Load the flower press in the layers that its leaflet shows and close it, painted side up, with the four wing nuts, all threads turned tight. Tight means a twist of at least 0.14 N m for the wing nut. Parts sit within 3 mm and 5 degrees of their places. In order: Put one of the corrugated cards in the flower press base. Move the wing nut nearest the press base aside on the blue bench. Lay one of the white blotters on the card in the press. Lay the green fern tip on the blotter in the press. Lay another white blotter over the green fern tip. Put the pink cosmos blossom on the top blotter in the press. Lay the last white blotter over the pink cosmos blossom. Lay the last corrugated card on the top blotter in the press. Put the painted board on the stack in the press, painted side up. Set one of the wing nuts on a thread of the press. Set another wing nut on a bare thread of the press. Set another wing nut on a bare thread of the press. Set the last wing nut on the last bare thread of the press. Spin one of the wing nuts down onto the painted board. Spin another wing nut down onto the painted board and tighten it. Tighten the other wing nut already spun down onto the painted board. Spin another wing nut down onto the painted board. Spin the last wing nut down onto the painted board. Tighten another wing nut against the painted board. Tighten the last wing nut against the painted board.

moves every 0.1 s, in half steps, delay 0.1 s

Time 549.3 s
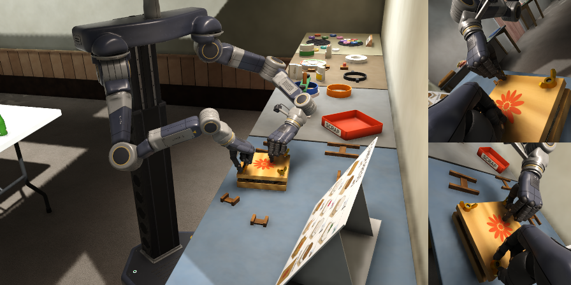C526 R516681579501600502594499534000t503537622i518557626m507545562r490543556l478542551e420657561 L545682594481597483571525565000t521456580i517451625m506456574r490460567l478461560e556626689

R500500497499494502500t509515496i501483493
R500500494497476500500t502503500i500497499
R499500492496460502500t500499500i500501500 Li496490502
R499500492497454500500t499498500i500503500
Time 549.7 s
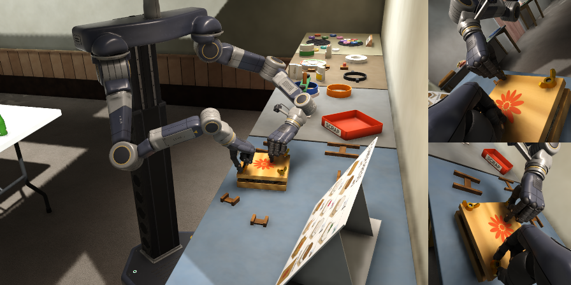C526 R516681579500600501591499541000t503536622i518557626m507545562r490543556l478542551e421655560 L545682594481597483571525565000t521456580i517451625m506456574r490460567l478461560e556626689

R500500494500454500500t499497500i500503500 Li496490502
R501500496500454500500t501493500i499506499m500499502r500499501l500499501
R500498497500458500500t506493501i498508499m500498506r500499502
R498496499500468500500t509494502i498508500m500498507r500498506l501498505
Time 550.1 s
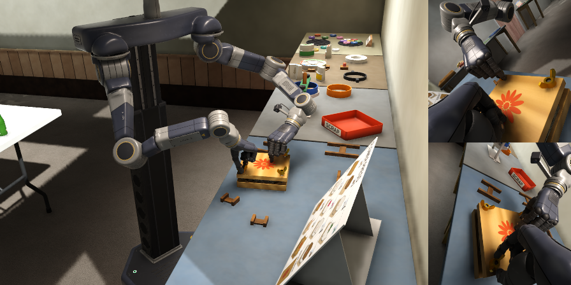C526 R516681578500600499572501570005t503533622i518562626m507545563r490543556l478542551e426650554 L545682594481597483571525565000t521456580i517450625m506456574r490460567l478461560e556626689

R498488499500482500500t509497502i497504500m500499507r500499504l500499504
R499476502t506499501i498500500m500500506r500497505l501498504
R498466499502498501500t504500500i499498500r500499505l500499505 L496516499
R498460499t502500500e509480484 L496502499
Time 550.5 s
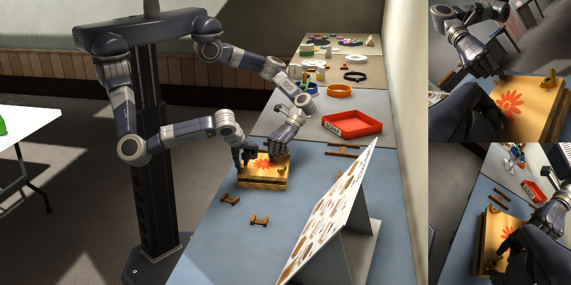C526 R516678578500600499560501580014t513527624i515568625m507543571r490541561l478540555e430647552 L545682594481597483571525565000t521456580i517450625m506456574r490460567l478461560e556626689

R498460499500500500500m500500502r500501503 L496482499i497491501
R497466500 L496460499
R495474503 L496450502i500503499
R495486503 L495460503i501506498e507478504
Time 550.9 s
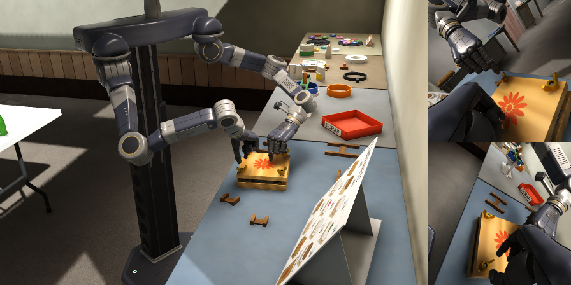C526 R517670577499600499560501580013t515527624i515567625m507543574r490540565l478539559e432643549 L545679593482597484572524565000t521456580i516445626m506456574r490460567l478461560e557624689

L496476502i501506499e506484500
L497490500e503494497
Le501500496
hold
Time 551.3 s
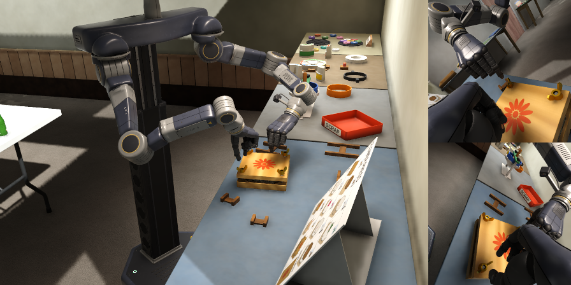C526 R516668578499600499560501580013t515527624i515567625m507543574r490540566l478539560e432643549 L545673594482597484572524565000t521456580i517453624m506456574r490460567l478461560e558620690

Li500501500
Li500500501
hold
R496498502
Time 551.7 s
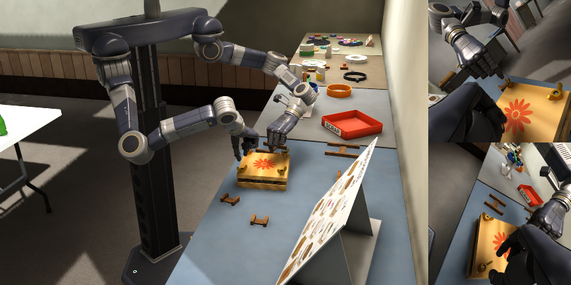C526 R516668578499600499560501580013t515527624i515567625m507543574r490540566l478539560e432643549 L545673594482597484572524565000t521456580i517452625m506456574r490460567l478461560e558620690

hold
hold
R496500502
Rt509504500i500504501m499500502r500500501
Rt535519495i499532498m498506525r499499512l500500502
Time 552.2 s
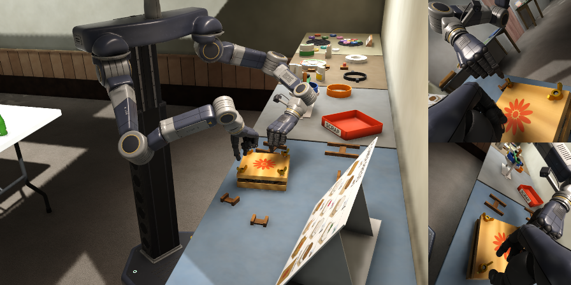C526 R516668578499600499560501580013t515527624i515567625m507543574r490540566l478539560e432643549 L545673594482597484572524565000t521456580i517453624m506456574r490460567l478461560e558620690

Rt550538481i503556488m496544550r497515541l499503522
Rt543554465i508562478m498589539r493562552l490534544
Rt513559456i506544476m500603503r493602521l483570533
Rt491544465i509524481m500572478r495590493l482581503
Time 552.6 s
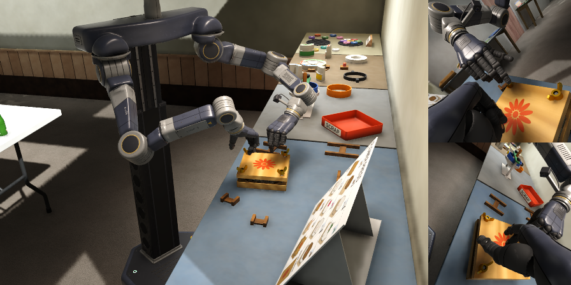C526 R516668578499600499560501580030t570570601i520627612m504603627r486572618l476552595e432643549 L545673594482597484572524565000t521456580i517453624m506456574r490460567l478461560e558620690

Rt489521483i505508493m501521488r499540485l489548489
Rt492506497i502496504r500508493
Rt498491507i493467523m499465519r501482511
Rt492476512i490434528m500419506r503442513l504469512
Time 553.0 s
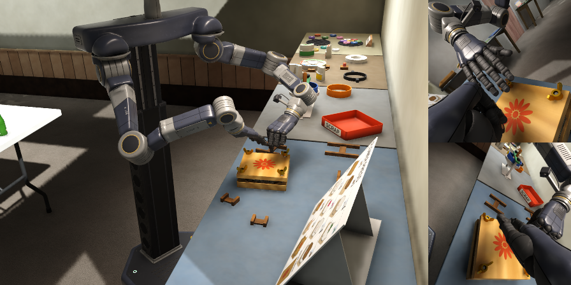C526 R516668578499600499560501580024t559601576i525637604m505644611r483637605l461616592e432643549 L545673594482597484572524565000t521456580i517453624m506456574r490460567l478461560e558620690

Rt481462510i493424519m501406472r506409485l512432499
Rt469454499i498439504m502432453r506422455l516427471
Rt474465494i501470497r504459452l509454460
Rt483478495l505486469
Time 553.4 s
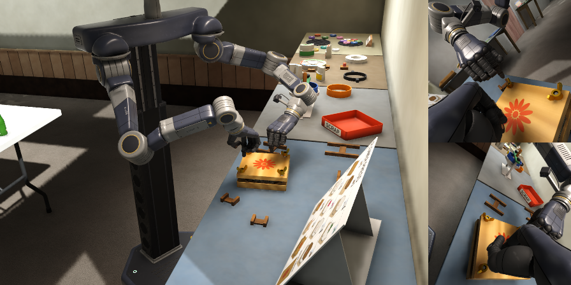C526 R516668578499600499560501580000t535560586i516557627m505546586r489543585l473542582e432643549 L545673594482597484572524565000t521456580i517453624m506456574r490460567l478461560e558620690

Rt491490498i500499500l503500487
Rt496496498i500498500m500500496r500501495 L499498502
R489502509503510497500i500497499r500501496l501500497 L509494511499494502500
R479508519505524494500t499499498i501495498m500500497 L525488524495484503500
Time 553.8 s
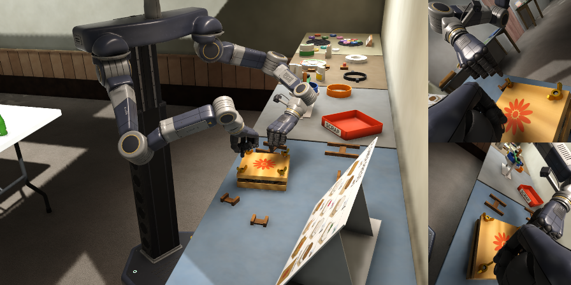C526 R516668578500600499560501580000t522545582i517552626m506544576r490540568l477539561e432643549 L545673594482597484572524566000t521456580i517453624m506456574r490460567l478461560e558620690

R468512528506536492500 L539480541492472506500e476506559
R465514536508546491500i500498500 L550476553492464506500e468504572
R481514534509552489500 L552484553490464505500e461510567
R504514527509552487500 L548494546490468505500e462516554
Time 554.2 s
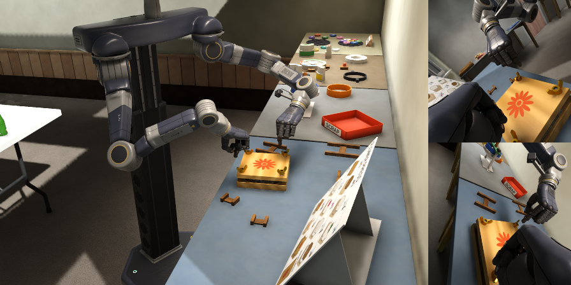C526 R510671585506600504581492558000t521544580i517549625m506544575r490540566l478538560e420653556 L555669603483595475554531578000t521456580i517453624m506456574r490460567l478461560e553621703

R533516517507550485500 L529508527495480503500
R559518508504552485500 L511520509499492502500
R572522501503550487500 L500518500
R575526501502544486500
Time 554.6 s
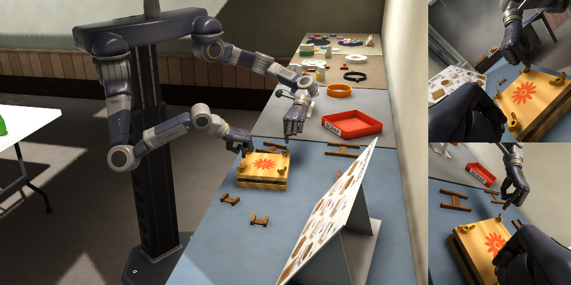C526 R520675588519598504596481522000t521544580i517548625m506544575r490540566l478538560e416662569 L561671608484594469543535583000t521456580i517453624m506456574r490460567l478461560e547625710

R552528500501530490500
R523530501500514494500
R503520500
R497508500498502499500
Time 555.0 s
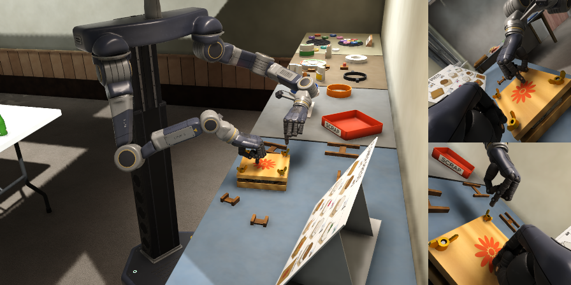C526 R530681588525597501597475504000t521544580i517548625m506544575r490540566l478538560e420664574 L561671608484594469544535583000t521456580i517453624m506456574r490460567l478461560e546625710

hold
hold
R498500499
R498506499
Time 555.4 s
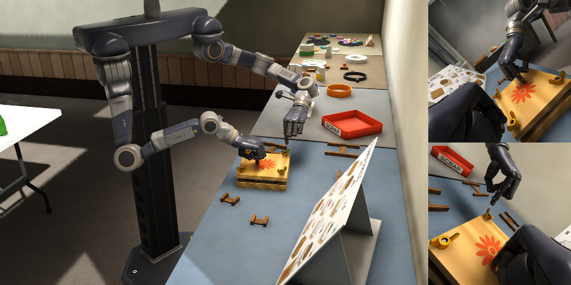C526 R530681588525597501597475504000t521544580i517548625m506544575r490540566l478538560e419664575 L561671607484594469544535583000t521456580i517453624m506456574r490460567l478461560e546625710

R497514497500500503500
R496516499
R496520499i500499500
R497522497
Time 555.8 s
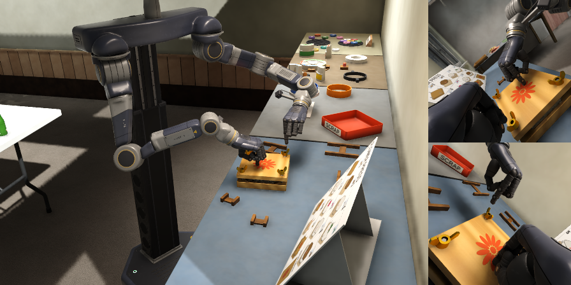C526 R530682587525597501597475504000t521544580i517548625m506544575r490540566l478538560e419664575 L560671608484594469544535583000t521456580i517453624m506456574r490460567l478461560e546625710

Ri500499500
hold
Ri500501500
hold
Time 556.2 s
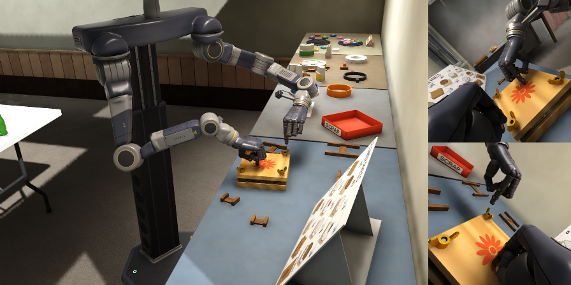C526 R530682587526597501597474504000t521544580i517547624m506544575r490540566l478538560e419664575 L561671608484594469544535583000t521456580i517453624m506456574r490460567l478461560e546625710

R494524498 L495508503
R494526498i500499500 L488520508
L489528507
Ri500500501 L495528503
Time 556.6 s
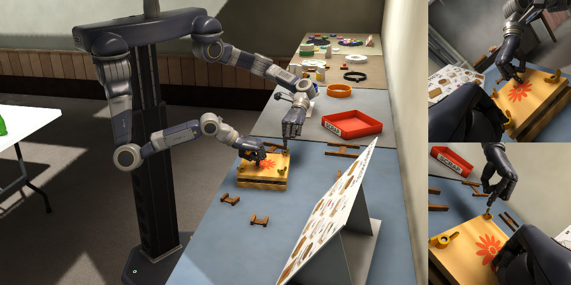C526 R530682587526597501596474504000t521544580i517547624m506544575r490540566l478538560e419664575 L559674609484594469544535583000t521456580i517453624m506456574r490460567l478461560e545627710

L504518498
L512506495e508494494
Ri499502500 L522500487
L525500477
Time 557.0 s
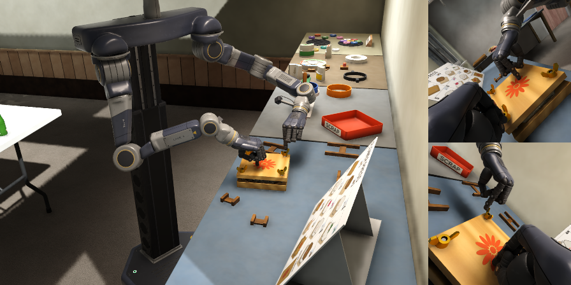C526 R530682587526597501596474504000t521544580i518547624m506544575r490540566l478538560e419664575 L561678608484594469544535583000t521456580i518453624m506456574r490460567l478461560e545629709

L514500465
R494526498i500501501 L495500459
R494526498 L474498465
L460498479i499497501e497500503
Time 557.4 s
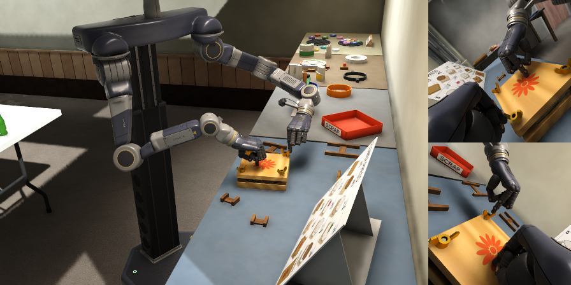C526 R530682587526596501596474504000t521544580i517547624m506544575r490540566l478538560e419664575 L563678601484594469544535583000t521456580i518454624m506456574r490460567l478461560e549629703

Ri499502501 L456500502e490498521
Ri499501500 L461500522i499496501
R496526499 L479500534
Ri499502501 L498500543
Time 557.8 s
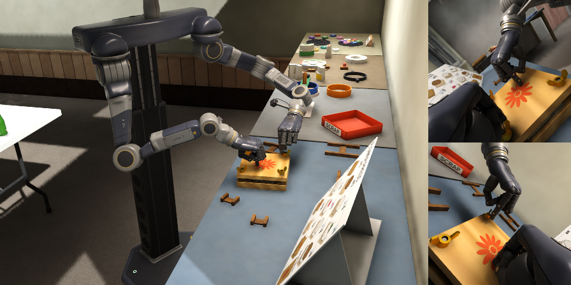C526 R530682587526596501596474504000t521544580i517548624m506544575r490540566l478538560e418665575 L554678603484594469544535583000t521456580i517451625m506456574r490460567l478461560e547629707

Ri499502501 L519502537
L535500524
L541500504e514490486
L540500484i499497501
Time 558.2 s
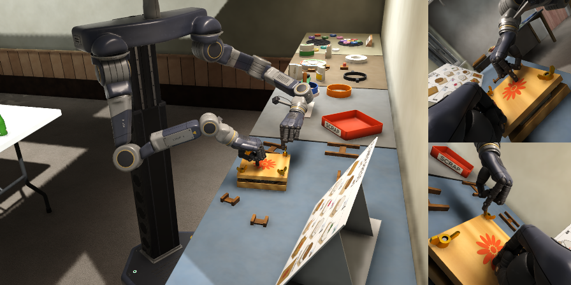C526 R530682587526597501596474504000t521544580i517548625m506544575r490540566l478538560e419665575 L559678610484594469544535583000t521456580i517452624m506456574r490460567l478461560e544629711

L526500467
L508500457i499497501
L485500459
L469500468e505500491
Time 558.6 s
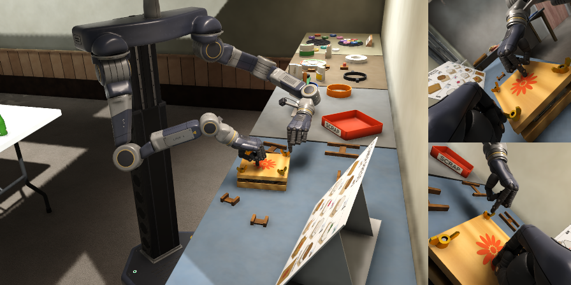C526 R530682587526597501596474504000t521544580i517548624m506544575r490540566l478538560e419664575 L564678603484594469544535583000t521456580i517451625m506456574r490460567l478461560e548628704

L458500488e495498512
L457500508i500499500
L467500527i500501500
Ri499502501 L482500540
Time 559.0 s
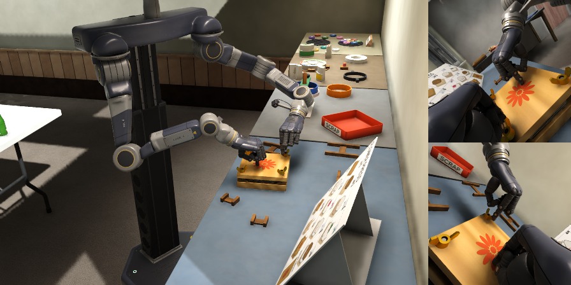C526 R530682587526597501596474504000t521544580i517548625m506544575r490540566l478538560e419664575 L555678601484594469544535583000t521456580i517450625m506456574r490460567l478461560e548629705

L505500541i501504499
L524500534i500502500
L538500517i500502499e507492498
Ri499500500 L544500498i500502499e518490481
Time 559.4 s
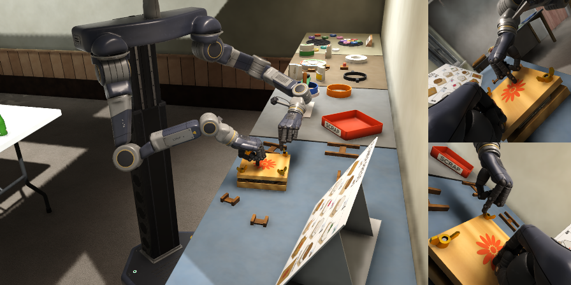C526 R530682587526596501596474504000t521544580i517549625m506544575r490540566l478538560e419664575 L557678609484594469544535583000t521456580i517451625m506456574r490460567l478461560e543629711

Ri500499500 L536500476e523494470
L521502460e524496465
L499500457i500499501e517500470
Ri500501500 L480500462i499496502e508504481
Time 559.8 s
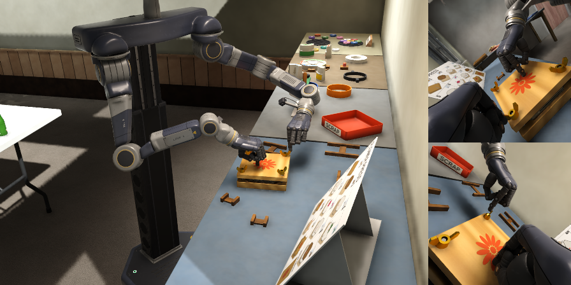C526 R530682587526596501596474504000t521544580i517548625m506544575r490540566l478538560e419664575 L564678604484594469544535583000t521457580i518456623m506456574r490460567l478461560e548628705

L465500476i499498501e498504499
Ri500501500 L456500494i499495502
Ri499502501 L461500512
Ri499503501 L473500522i499496501
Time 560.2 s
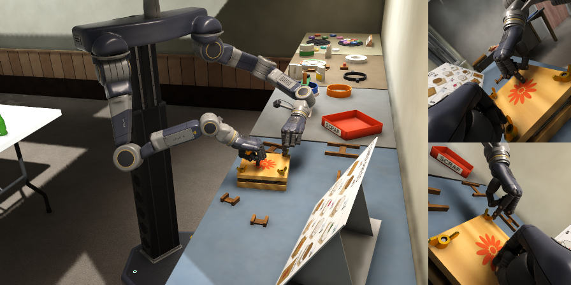C526 R530682587526596501596474504000t521544580i517548624m506544575r490540566l478538560e419664575 L557678600484594469544535583000t521456580i517452624m506456574r490460567l478461560e548628704

L488500524
Ri500501500 L499500520
L502502513
Ri499502501 Li499497501
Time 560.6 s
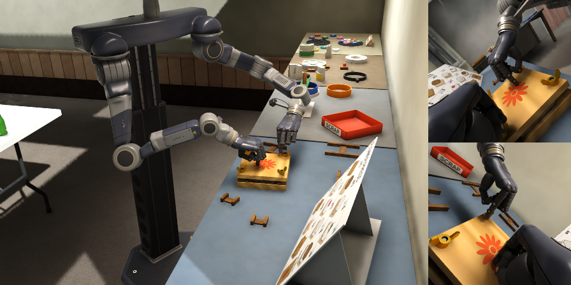C526 R530682587526596501596474504000t521544580i517549625m506544575r490540566l478538560e419664575 L555678605484594469544535583000t521456580i517452625m506456574r490460567l478461560e545629709

Ri499503501 L500500500
Ri499503501
Ri499500500 Li500501500
Li500503499
hold
Ri500498499 L501502498
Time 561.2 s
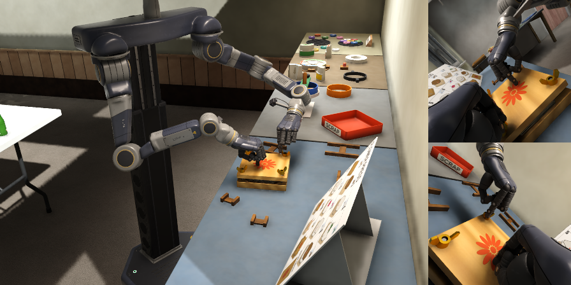C526 R530682587526596501596474504000t521544580i517548625m506544575r490540566l478538560e419664575 L555679605484594469544535583000t521456580i517451625m506456574r490460567l478461560e545629709

Li500501500
Ri500498499 L501500498
Ri499500500
Ri500501500
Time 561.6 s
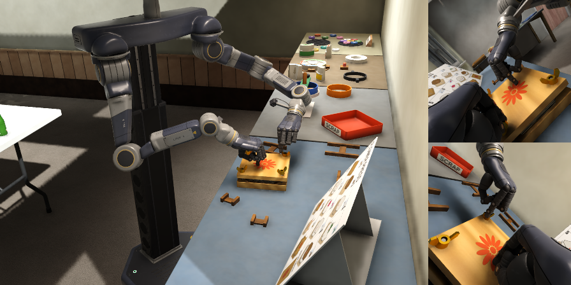C526 R530682587526596501596474504000t521544580i517548624m506544575r490540566l478538560e419664575 L555679605484594469544535583000t521456580i517452625m506456574r490460567l478461560e545629709

Ri500501500 Li500501500
Ri500500499 L500500503
Ri499502500 L502500507
Ri500496499 L504500511501500498500
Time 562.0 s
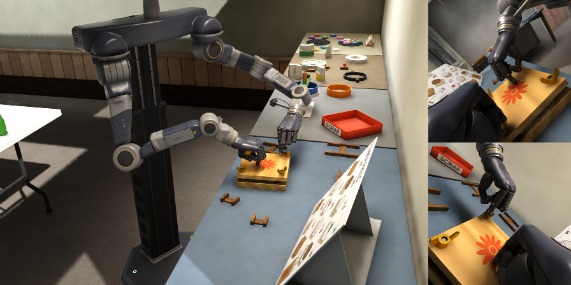C526 R530682587526596501596474504000t521544580i517549624m506544575r490540566l478538560e419664575 L555679606484594469544535583000t521456580i517451625m506456574r490460567l478461560e545629709

Ri501494498 L504500511e501490508
Ri501493498 L505500510
Ri500497499 L508500506
Ri501496499 L508498506i501503499
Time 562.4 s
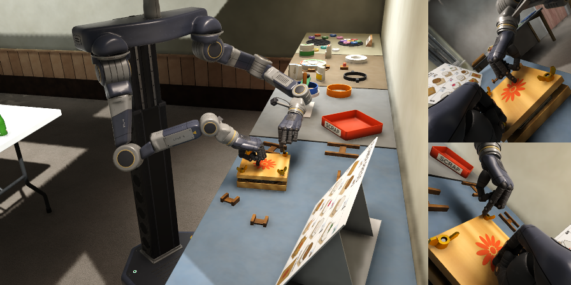C526 R530682587526596501596474504000t521544580i517548624m506544575r490540566l478538560e419664575 L556679608485594470544534583000t521456580i517451625m506456574r490460567l478461560e544628710

Ri501494498 L509498505
Ri501493497 L512500502500498500500
Ri501491496 L511500499i500503499
Ri502491496 L510500498i500503499
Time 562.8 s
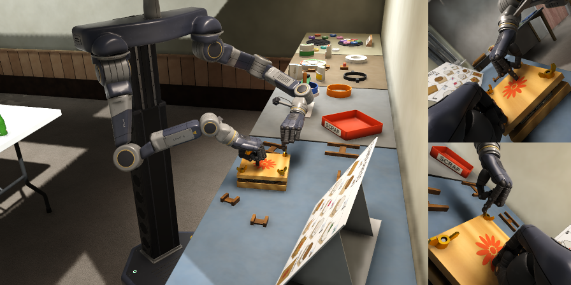C526 R531682587526596501596474504000t521544580i517547624m506544575r490540566l478538560e419664575 L559679609485594470543534583000t521456580i518452624m506456574r490460567l478461560e544628710

Ri502489495 L510500498
Ri502489495 L508498496i500501500
Ri502488495 L508498494
L506500492
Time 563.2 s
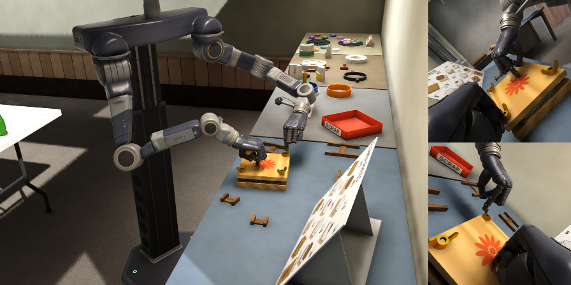C526 R531682587526596501596474504000t521544580i518546624m506544575r490540566l478538560e419664575 L561679608484594470543534583000t521456580i518455624m506456574r490460567l478461560e545628709

Ri501490495 L506500490
L506498490
L503498490i499499500
R492524504i499491495 L501500490i499498501
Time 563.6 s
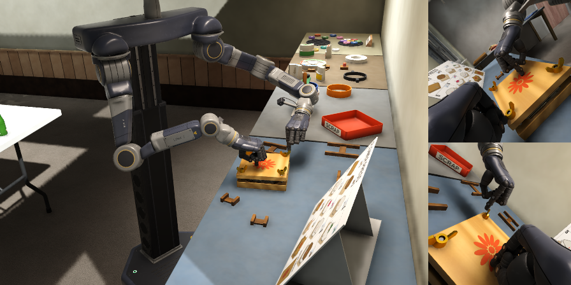C526 R531682587526597501596474503000t521543581i521542623m506544575r490540566l478538560e419664575 L563679606485594470543534583000t521456580i518455623m506456574r490460567l478461560e547628707

Ri497496497 L499500489
Ri498494497 L498500487
Ri500497499 L496500486i499496501
Ri499499499 L496500486
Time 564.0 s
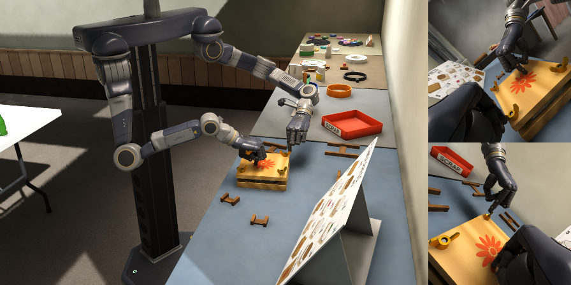C526 R531682588526597501596474504000t521544580i518541622m506544575r490540566l478538560e419664575 L563679604485594470543534583000t521456580i518455623m506456574r490460567l478461560e548629705

L495500488i499495502
Ri500498498 L493500489i499495502
Ri499499499 L491500489i499495502e505494497
L489500491i499498501
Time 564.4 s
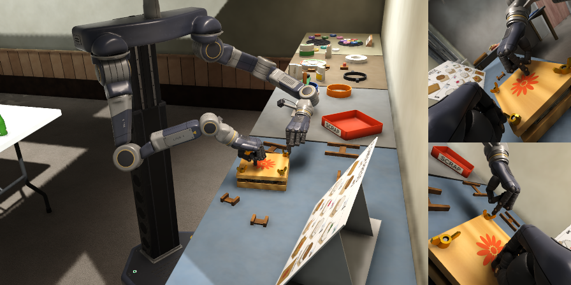C526 R530682588526597501597474504000t521542581i518541622m506544575r490540566l478538560e419664575 L562679602485594470543534584000t521456580i517452625m506456574r490460567l478461560e548629704

Ri499500499 L488500490
Ri497504501 L484500491
Ri497505502 L481500494i499495502
Ri497505502 L498500499i498494502
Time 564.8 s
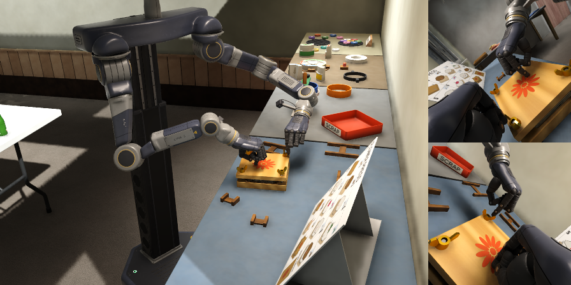C526 R531682588526597501597474504000t521544580i518541621m506544575r490540566l478538560e419664575 L561679601485594469543534584000t521456580i518455623m506456574r490460567l478461560e549628704

Ri497504501 Li498493502
Ri498503501
hold
Ri497503501 Li499496501
Ri498502501 L500500500
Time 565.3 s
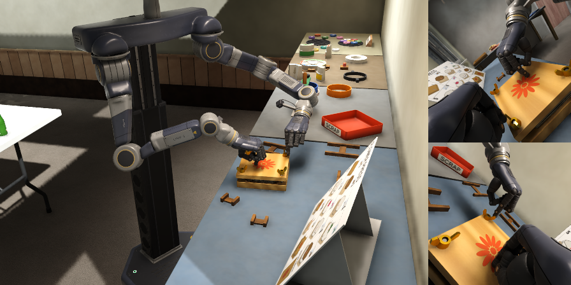C526 R530682588526597501597474504000t521544580i518543622m506544575r490540566l478538560e419664575 L561679601485594470543534583000t521456580i517452625m506456574r490460567l478461560e549628703

Ri498502501 L498500499
L493500496
Ri499500500 L487502497500502500500
Ri499499500 L486502498i499496501
Ri499499500 L498500496500500500500
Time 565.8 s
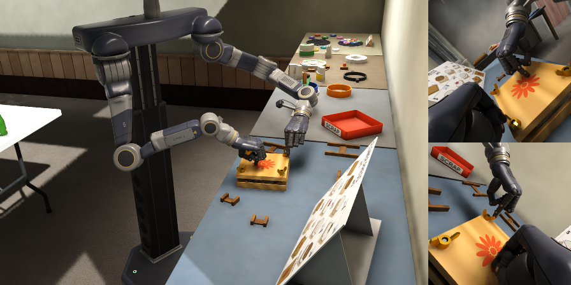C526 R530682588526597501597474504000t521544580i518542622m506544575r490540566l478538560e419664575 L561679601485594469543534583000t521456580i517452625m506456574r490460567l478461560e549629703

Ri499499500
hold
Ri499500499
Ri499500499
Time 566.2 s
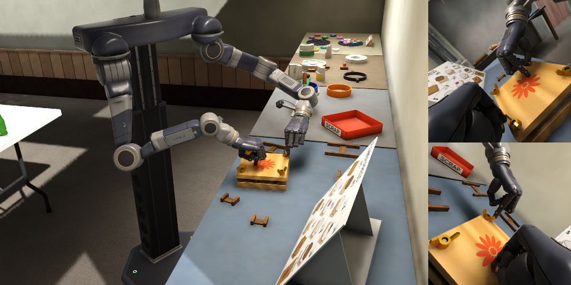C526 R530682588526597501597474504000t521544580i518541622m506544575r490540566l478538560e419664575 L561679600485594469543534583000t521456580i517452625m506456574r490460567l478461560e549629703

Ri499501500
L498500499502502501500
R493524496 L500502500
Ri499499500 L503496503502502501500
